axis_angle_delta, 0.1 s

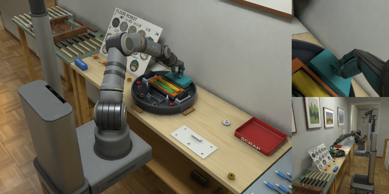R 608 196 89, 11 -3 -99, 99 2 11, 7, tips 12 29 104, 17 50 105, 4 49 105. Base. Camera -392 -712 922, 53 61 -59, 76 -65 1

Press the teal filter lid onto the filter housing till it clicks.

position: -0.3 0.2 -0.6; rotation: 0.25 -0.18 0.95 1.3; gripper: 0.0; thumb: 0.0 1.1 -0.4; index: 0.0 -0.7 -0.2; middle: 0.0 -0.6 -0.3
